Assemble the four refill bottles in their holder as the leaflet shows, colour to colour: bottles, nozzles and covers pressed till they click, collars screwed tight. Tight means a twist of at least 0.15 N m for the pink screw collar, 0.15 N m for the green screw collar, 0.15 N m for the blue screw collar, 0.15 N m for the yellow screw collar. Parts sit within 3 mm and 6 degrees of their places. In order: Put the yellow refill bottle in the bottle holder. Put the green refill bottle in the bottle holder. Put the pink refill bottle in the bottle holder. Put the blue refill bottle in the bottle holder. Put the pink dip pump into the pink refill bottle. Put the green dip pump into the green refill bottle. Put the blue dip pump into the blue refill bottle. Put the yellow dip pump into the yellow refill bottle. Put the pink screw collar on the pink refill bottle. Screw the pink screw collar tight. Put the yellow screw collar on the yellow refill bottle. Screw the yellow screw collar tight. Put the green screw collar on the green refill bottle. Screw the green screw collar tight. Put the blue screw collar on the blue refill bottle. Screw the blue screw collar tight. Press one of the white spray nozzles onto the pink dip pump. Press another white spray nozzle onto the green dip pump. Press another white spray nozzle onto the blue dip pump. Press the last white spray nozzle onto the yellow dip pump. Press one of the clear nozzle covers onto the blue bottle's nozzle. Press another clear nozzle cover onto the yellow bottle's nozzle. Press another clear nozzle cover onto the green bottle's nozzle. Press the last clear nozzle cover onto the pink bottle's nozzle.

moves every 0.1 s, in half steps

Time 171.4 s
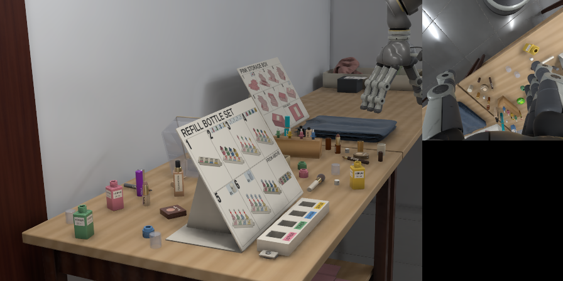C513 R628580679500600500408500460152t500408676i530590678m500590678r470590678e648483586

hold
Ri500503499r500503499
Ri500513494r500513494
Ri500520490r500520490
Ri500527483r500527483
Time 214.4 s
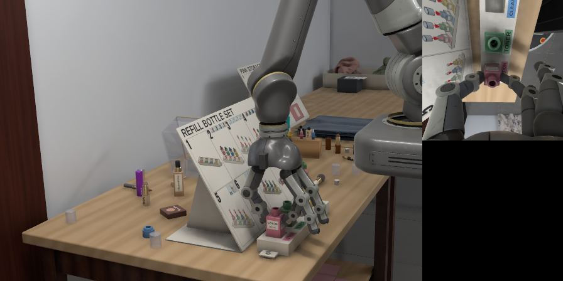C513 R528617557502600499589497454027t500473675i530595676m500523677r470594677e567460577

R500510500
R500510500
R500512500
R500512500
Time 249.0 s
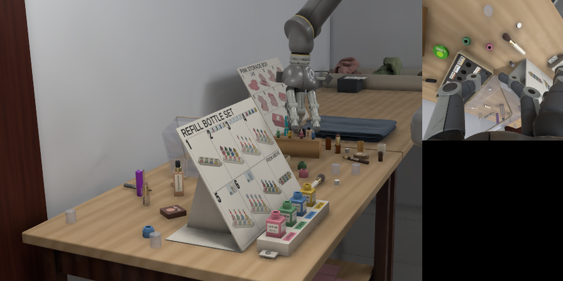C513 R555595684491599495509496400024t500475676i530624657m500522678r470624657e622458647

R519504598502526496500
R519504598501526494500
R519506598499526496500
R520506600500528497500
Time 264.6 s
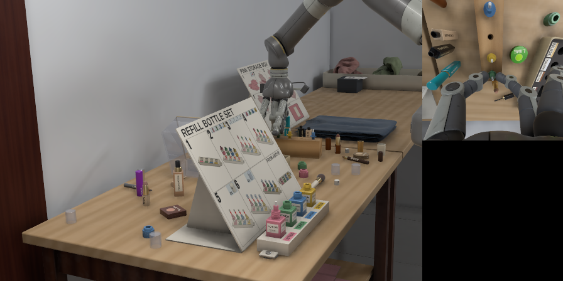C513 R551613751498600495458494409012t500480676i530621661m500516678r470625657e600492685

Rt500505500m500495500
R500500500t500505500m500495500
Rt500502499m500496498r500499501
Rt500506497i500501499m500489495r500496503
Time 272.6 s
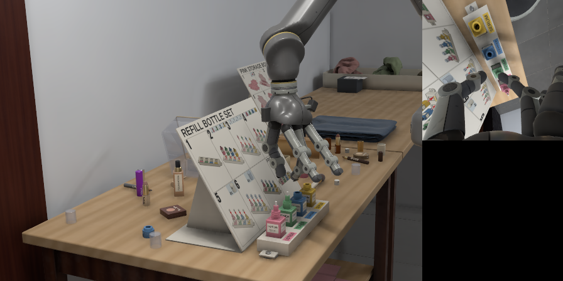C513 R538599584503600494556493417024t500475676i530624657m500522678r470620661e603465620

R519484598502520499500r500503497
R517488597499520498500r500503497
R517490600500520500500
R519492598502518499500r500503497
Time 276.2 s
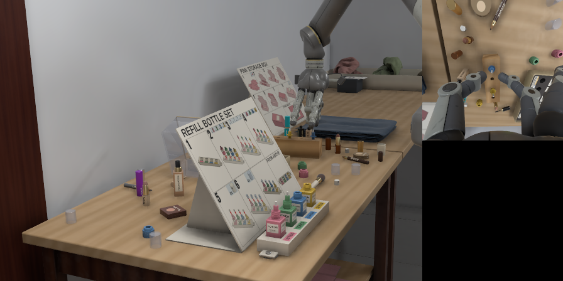C513 R579606740498600495457494410024t500475676i530624657m500522678r470624657e616474677

R500532500t500503499i500499501m500494498r500499501
R499530498t500503500i500500499m500496500r500501500
R499520498t500504500m500496500
R500512500t500504501i500501499m500497501
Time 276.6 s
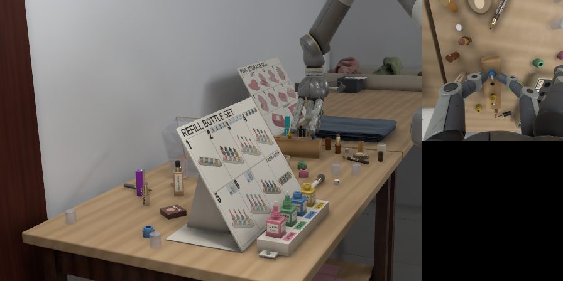C513 R579612740498600495457494410017t500478676i530623658m500518678r470625656e614476679

R500506500t500504500m500496500
R500504500t500505500m500495500
Rt500505500m500495500r500501499
Rt500505500m500495500
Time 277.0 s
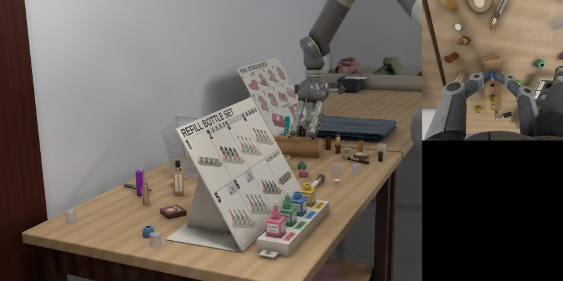C513 R579613740498600495457494410008t500482676i530625657m500514679r470623658e614477680

Rt500502499i500499501m500496498r500501499
Rt500506497i500494505m500489495r500498501
R500496500t500510495i500493506m500483491r500494505
R500476500i500492506r500492507
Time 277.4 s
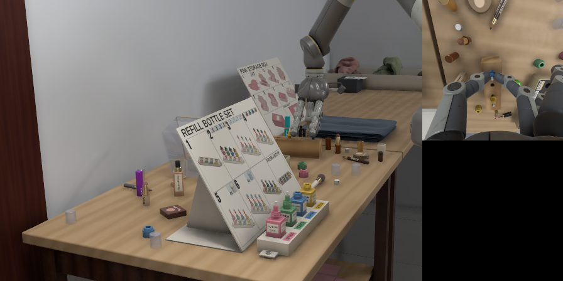C513 R579612740498600495457494410006t500483675i530619662m500512677r470616664e614477680

R500452500t500511496i500492506m500483493r500493505
R500432497500498500500i500492506r500495504
R497426490500496500500i500492505r500495503e515468462
R488444463500490500500i500492505r500494504
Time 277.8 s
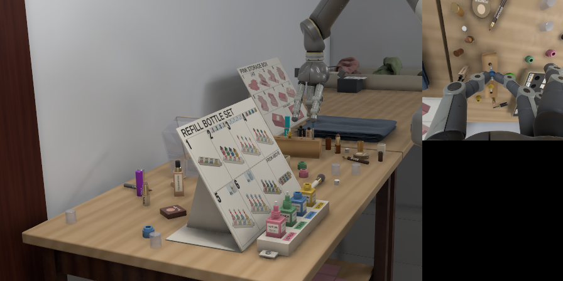C513 R578598738497600495460495409005t500484676i530609669m500512678r470609669e617471674

R475468432500484500500i500492505
R469484414500482500500i500492505r500495503
R469488409499482498500i500492504
R470490406499484498500i500493503
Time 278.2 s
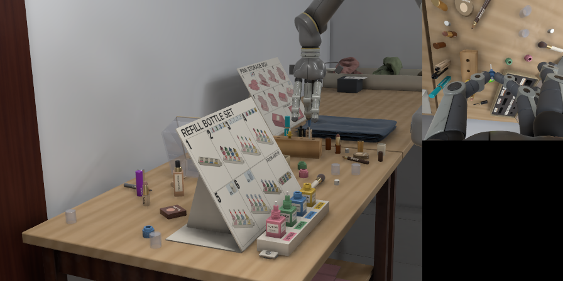C513 R572594719498600495473495404005t500484676i530599674m500512678r470604673e620464663

R470490403500486500500i500494503r500498501
R470490403500484500500
R471492405499484498500
R473494403497486500500r500498501
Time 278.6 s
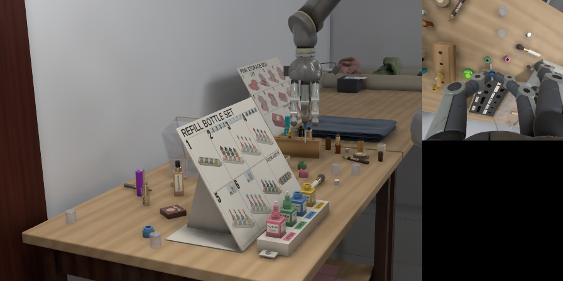C513 R565592698499600495484495401005t500484676i530595676m500512678r470602673e622459653

R473494403497486500500
R474494402500484500500
R475494404500484500500r500498501
R477494402497486500500
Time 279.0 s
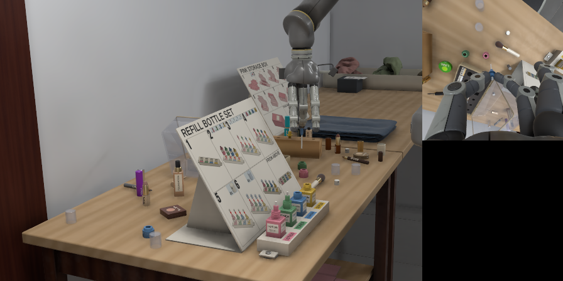C513 R559591676500600495496495400005t500484676i530595676m500512678r470600674e625457645

R477494402497486500500
R477496402500484500500
R479496401500484500500
R480496403498484501500
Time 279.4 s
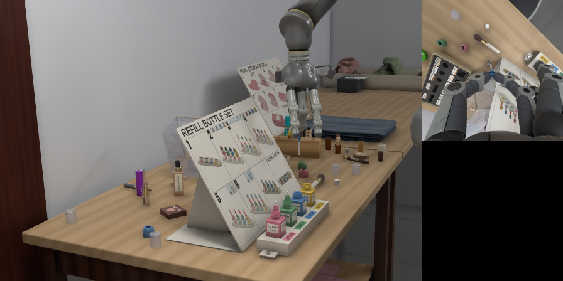C513 R555590656500600495506495400005t500484676i530595676m500512678r470600675e625455638

R481496402497484500500
R481498402497484500500
R481498402500484500500
R483498400500484500500
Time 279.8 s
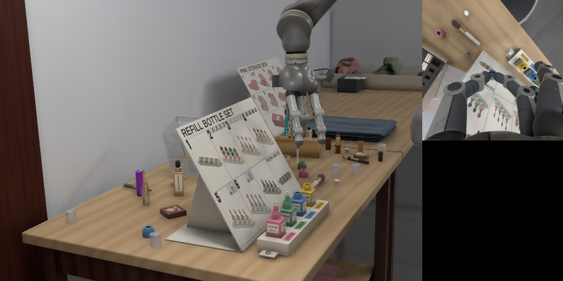C513 R550589631501600495520495402005t500484676i530595676m500512678r470600675e624455633

R484498402498482501500e486504473
R484500402498482501500
R486500401497482500500
R486502401499480498500
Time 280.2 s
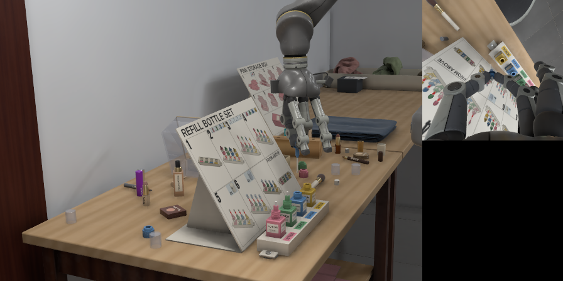C513 R547589609502600495534495406005t500484676i530595676m500512678r470600675e620456628

R487502402500478500500
R488504409498478501500
R492506421498480501500
R495508447498482501500
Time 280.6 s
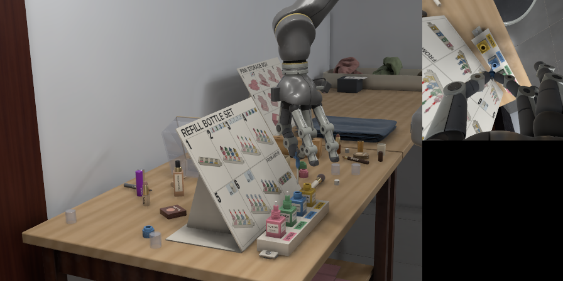C513 R545591590503600496549495413005t500484676i530595676m500512678r470600675e614459623

R497510468498486501500
R497506487498492501500
hold
hold
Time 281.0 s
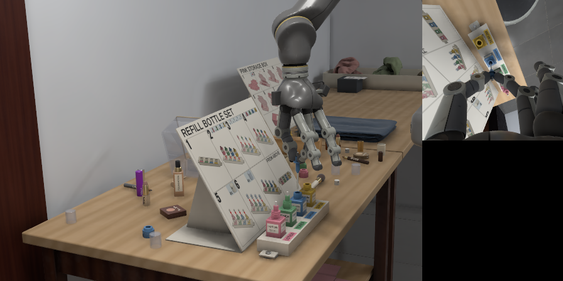C513 R544592587503600495553495415005t500484676i530595676m500512678r470599675e612460622

hold
R501502502499500498500
R500506503497500497500
R500518503
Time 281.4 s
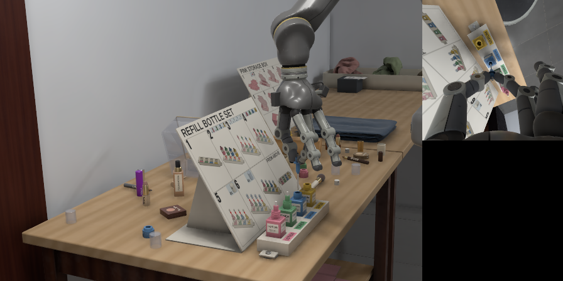C513 R544592588504600494553493415005t500484676i530595676m500512678r470599675e611460623

R501528502
R502536499
R502542499
R500544500
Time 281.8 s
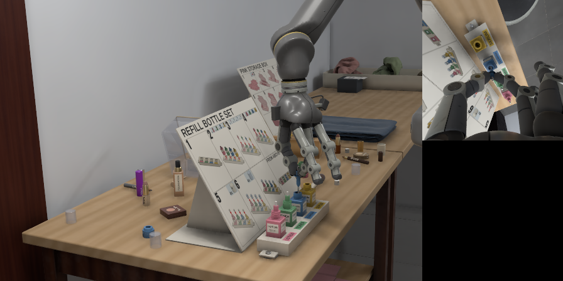C513 R544601588504600494553493416005t500484676i530595676m500512678r470599675e606463622

R498540501500500500500
R498530501
R501524502
R501518502
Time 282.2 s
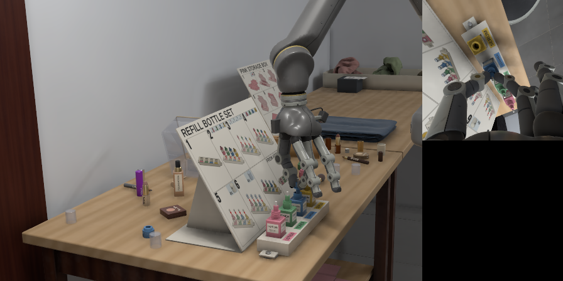C513 R544608588504600494553493416005t500484676i530595676m500512678r470599675e601466622

R500514500
R500510500
R501506502
R501502502
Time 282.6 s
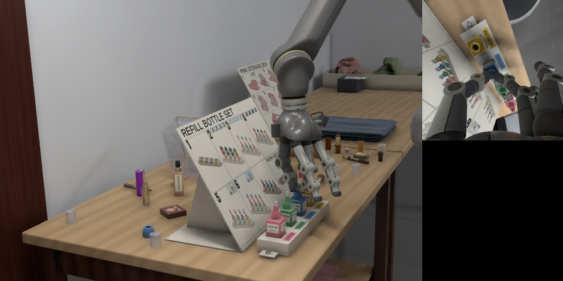C513 R544610588504600494553493416005t500484676i530595676m500512678r470599675e600467621

hold
R500500500
hold
Rt500508497m500487495r500499500
R500500500t500503499m500496498
R500502500t500499500m500501500r500501500
Rt500498500m500502500r500501500
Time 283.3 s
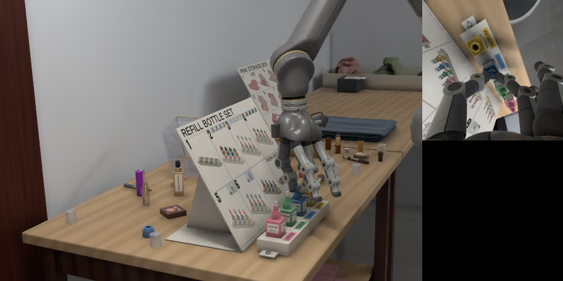C513 R544610588504600494553493416008t500483676i530595676m500514678r470600675e600467621

Rt500496500m500502500
Rt500495500m500503500
Rt500492500i500515492m500508500r500512493
Rt500495500i500519489m500507500r500518488
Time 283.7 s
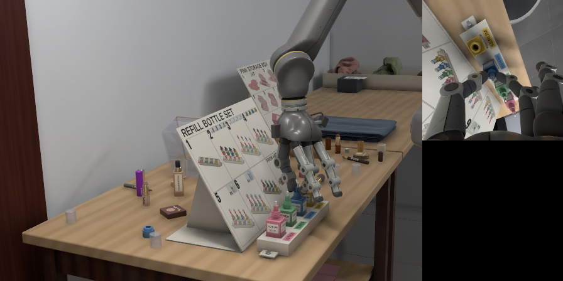C513 R544611588504600494553493416020t500477676i530603673m500520678r470606671e600467621

Ri500518489r500516488
R500494500i500515489r500513490
R500472500i500512491r500509492
R501452507500502500500i500508493r500506495
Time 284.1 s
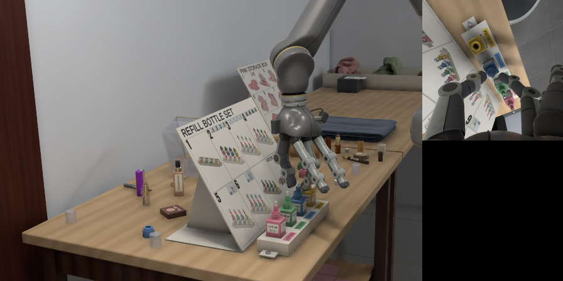C513 R544606588504600494553493415024t500475676i530622659m500523678r470622659e601466622

R504450533500510500500i500504496
R507460559500516500500i500501499r500505496
R509470583500518500500i500503497e541478521
R509476599500518500500i500503497r500503497
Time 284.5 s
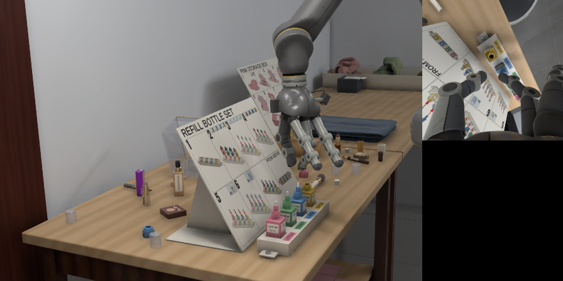C513 R546598603503600494543493410024t500475676i530621661m500523678r470625657e611461626

R511482605502516499500i500505496
R511488605502516499500i500503497
R510492603502516499500
R509492606500516500500i500505496
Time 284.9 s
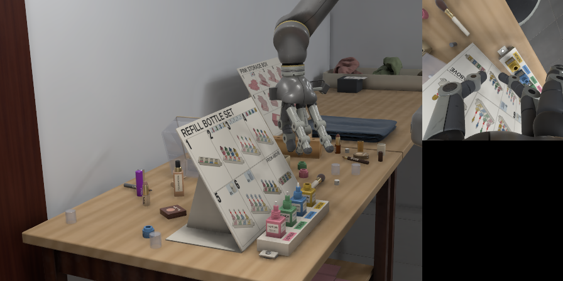C513 R548595626502600494531493405024t500475676i530620662m500523678r470625657e617458633

R512494606500514500500i500503497
R512496606502514499500
R510496603502514499500i500505496
R508496605503514500500i500505496
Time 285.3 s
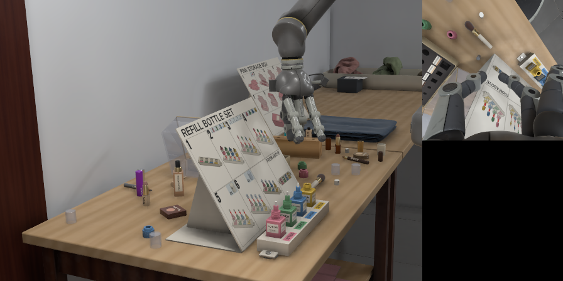C513 R550594650502600493520493402024t500475676i530621661m500523678r470625657e620457639

R509498606503514500500
R511500608500516500500
R511500605500516500500
R511500605503514500500i500501499
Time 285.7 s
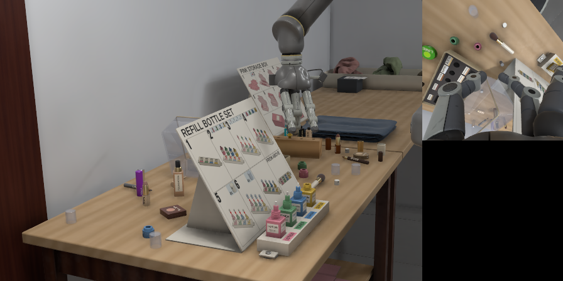C513 R553594674501600493509493401024t500475676i530624657m500523678r470625657e619459646

R511502605503514500500e486512530
R509504606502516499500
R509504606500516500500
R511504605501514502500
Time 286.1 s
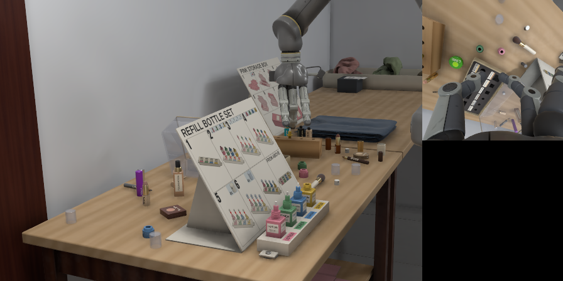C513 R555595698500600493497493400024t500475676i530625657m500523678r470625657e616462655

R511506605503514500500
R511508605503516500500
R510510603501516502500
R511512605500516500500
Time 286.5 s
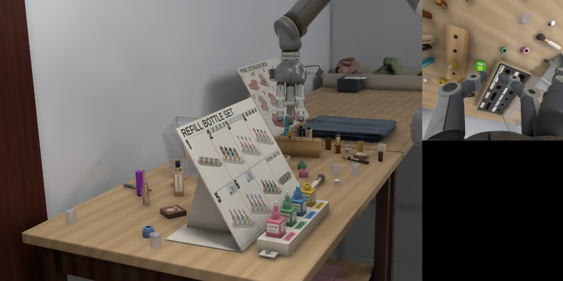C513 R557597721499600493485493401024t500475676i530625657m500523678r470625657e613468666

R511514605502518499500
R510520600503518500500
R509524590501518502500
R508526576501518502500e484540537
